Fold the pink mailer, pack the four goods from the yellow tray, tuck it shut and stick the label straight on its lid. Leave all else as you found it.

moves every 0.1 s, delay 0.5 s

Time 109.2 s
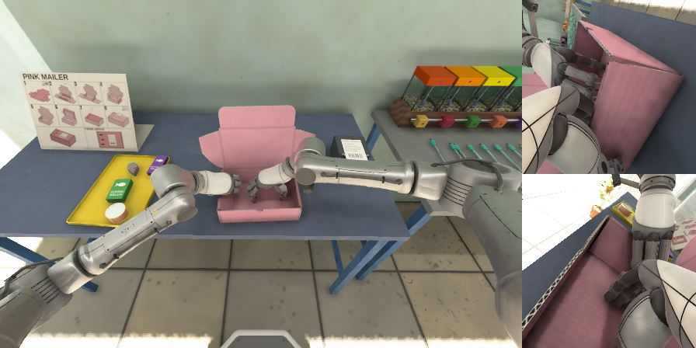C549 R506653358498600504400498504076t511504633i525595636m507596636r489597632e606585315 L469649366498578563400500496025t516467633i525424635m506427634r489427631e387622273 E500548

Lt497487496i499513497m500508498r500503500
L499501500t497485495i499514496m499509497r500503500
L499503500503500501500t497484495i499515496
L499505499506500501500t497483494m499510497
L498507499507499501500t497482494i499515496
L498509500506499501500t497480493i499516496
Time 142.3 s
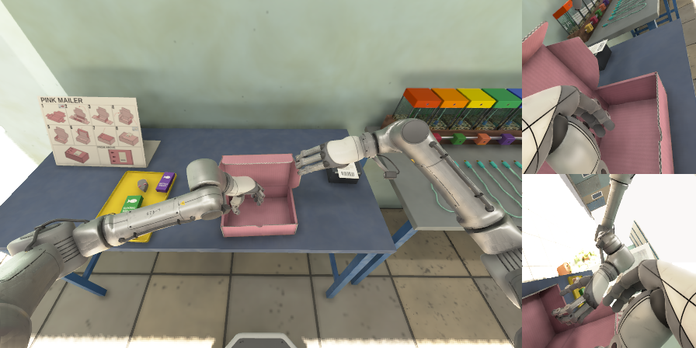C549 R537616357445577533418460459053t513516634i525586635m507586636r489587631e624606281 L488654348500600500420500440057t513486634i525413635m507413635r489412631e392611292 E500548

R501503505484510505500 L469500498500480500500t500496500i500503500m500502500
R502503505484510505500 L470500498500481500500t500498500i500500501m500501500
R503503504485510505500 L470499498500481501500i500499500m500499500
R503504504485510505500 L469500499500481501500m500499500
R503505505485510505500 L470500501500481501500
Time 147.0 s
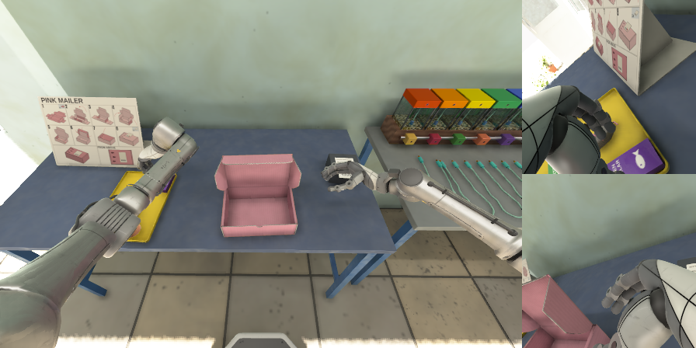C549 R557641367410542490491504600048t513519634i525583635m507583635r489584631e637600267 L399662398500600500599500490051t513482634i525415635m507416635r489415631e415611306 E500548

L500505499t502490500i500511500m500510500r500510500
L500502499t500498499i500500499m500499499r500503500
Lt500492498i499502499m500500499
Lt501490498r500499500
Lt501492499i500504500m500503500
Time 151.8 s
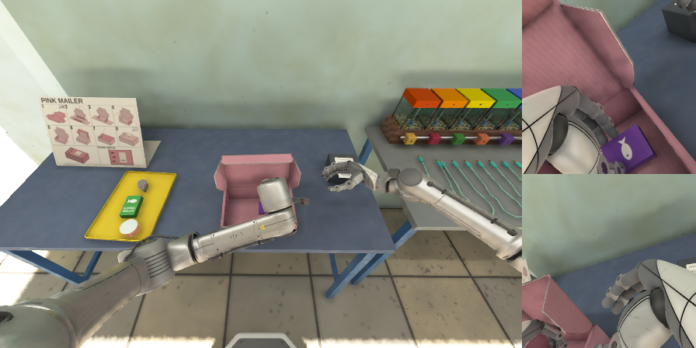C549 R557641367410542490491504600048t513519634i525583635m507583635r489584631e637599267 L511665358499600499505499400030t515472634i525427636m506426636r489427631e434629292 E500548

hold
hold
L499503499t501494499i499504499m500502499
L499502498501500500500t500499500i500501500m500501500
Lt500501500i500499500m500499500r500499500
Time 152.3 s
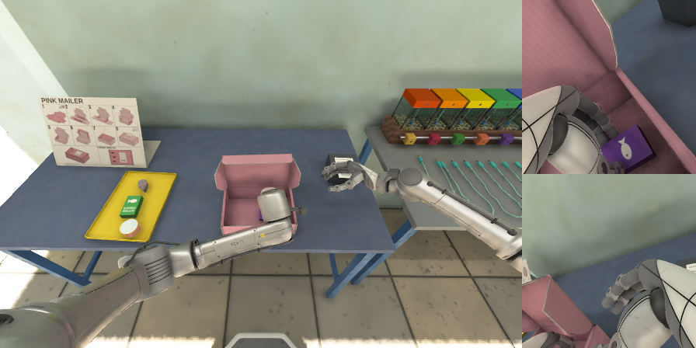C549 R557641368410542490491504600048t513519634i525583635m507583635r489584631e637600268 L511674358500600500504500400030t515472634i525426636m506426636r489427631e435631290 E500548

L498500499
L498494499t500501500i500499500m500499500r500498500
L499485498t500502500i500499500m500499500r500498500
L499470497t499506500i500495500m500495500r500494500e499493509
L498459496t500502500i500498500m500499500r500498500e498491512
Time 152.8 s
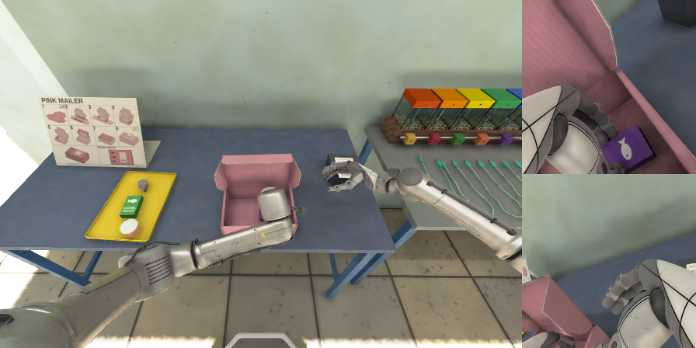C549 R557641368410542490491504600048t513519634i525583635m507583635r489584631e637600267 L511674358500600500504500400031t515472634i525426636m506425636r489427631e435631290 E500548

L491458492500502500500t499504500i500496499m500497499r500495501e492492509
L482465486500504500500t499505500i500495499m500495499r500494501
L469477482500507501500t499509500i500491500m500491500r500490500
L458487478500510501500t498511500i500490500m500489500r500489500
L451493477499511500500t498511500i500489500m500489500r500489500e444497483
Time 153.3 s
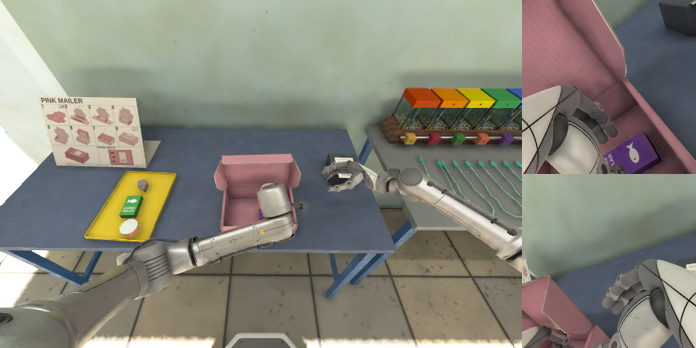C549 R557641367410542490491504600048t513519634i525583635m507583635r489584631e637600267 L511666357500600500504500400038t514476634i525422636m506421636r489423631e434630290 E500548

L449496476499512500500t499508500i500492500r500492500e440493480
L448496479499513500500e439487478
L448497483499515500500e438481477
L447498489500517500500t500501500e437472477
L445499494500518500500
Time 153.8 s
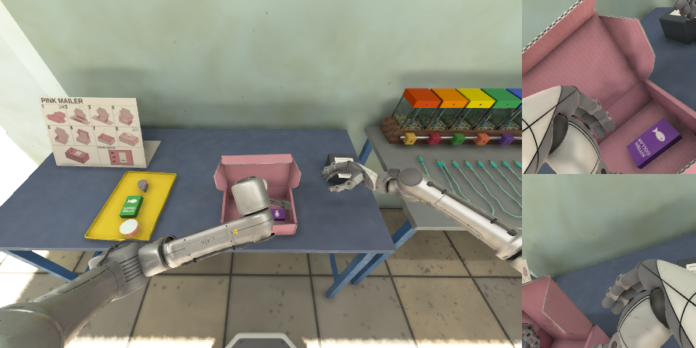C549 R557641367410542490491504600048t513519634i525583635m507583635r489584631e637600267 L497653349500600501492501400058t513486634i525412635m506411635r489411631e421629289 E500548

L444499496499518500500
L445500498499519500500
L446501502500519500500
L447502507500519500500
L447503511500519500500
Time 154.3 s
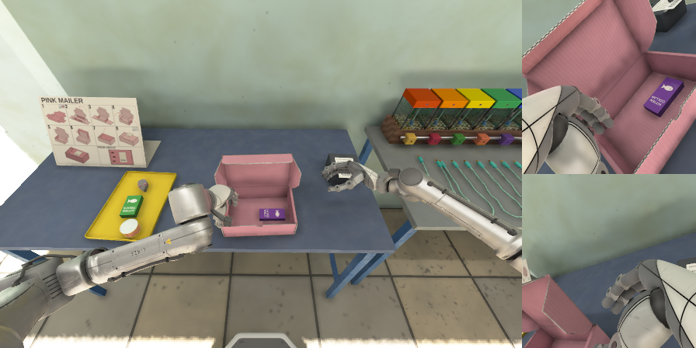C549 R557641368410542490491504600048t513519634i525583635m507583635r489584631e637600267 L470651341500600501466500406071t512493634i525406635m506406635r489405631e388621277 E500548

L448503515500519500500
L448504518499519500500
L447504518499519500500
L447503518500519500500
L448503517500519500500
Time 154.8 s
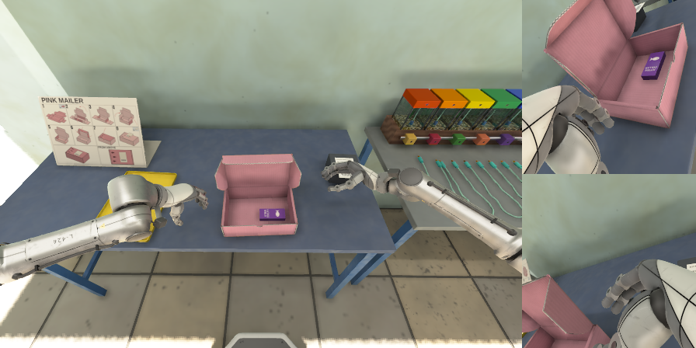C549 R557641368410542490491504600048t513519634i525583635m507583635r489584631e637600267 L442652342499600500435500424071t511493634i525406635m506406635r489405631e361596266 E500548

L450503516500519500500
L451503516499520500500
L451504516499520500500
L451506516499519500500
L454511514499516500500
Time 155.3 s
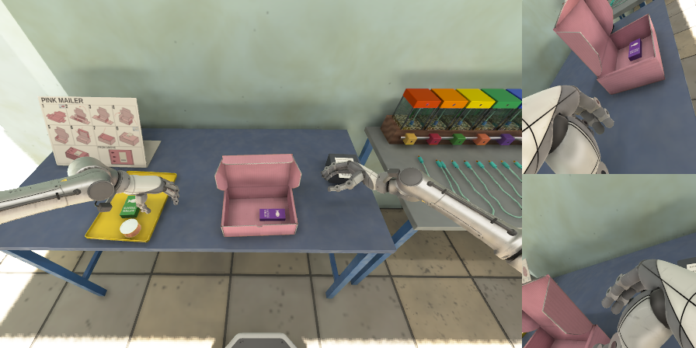C549 R557641367410542490491504600048t513519634i525583635m507583635r489584631e637600267 L414655352499600501413500451071t511493634i525406635m506406635r489405631e353569270 E500548

L459514512499513501500
L470513508499509501500
L482510505499506501500
L492506501
hold
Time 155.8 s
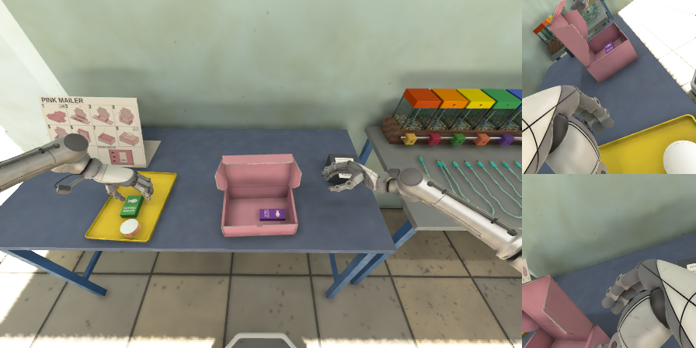C549 R557641367410542490491504600048t513519634i525583635m507583635r489584631e638600267 L387657361501600501401501483071t511493634i525406635m506406635r489405631e358573278 E500548

hold
hold
hold
hold
hold
